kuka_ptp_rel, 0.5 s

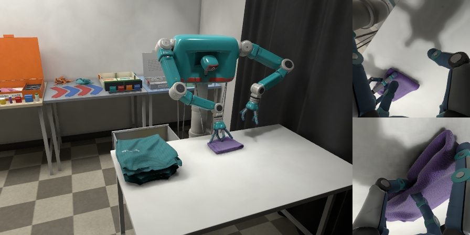R joints 41 -4 -92 67 17 -66 85, 315 76 821, 38 10 -92, 89 23 39, 6, tips 0 -12 121, 85 0 118, 0 7 119, -83 0 119. L joints 18 70 -66 130 45 -59 -10, 228 288 930, 4 -18 -98, -21 96 -18, 69, tips 0 42 123, 96 0 108, 0 -41 123, -92 0 112. Torso joints 657. Base. Camera 1773 -472 1615, -91 15 -39, 15 99 3

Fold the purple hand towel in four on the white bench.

R: GRIP(10.5)
R: SET_thumb({thumb_x 0.0, thumb_y -3.3, thumb_z 3.1})
R: SET_index({index_x 3.1, index_y 0.0, index_z -2.7})
R: SET_middle({middle_x 0.0, middle_y 5.8, middle_z 3.4})
R: SET_ring({ring_x -7.5, ring_y 0.0, ring_z -5.1})
L: GRIP(69.6)
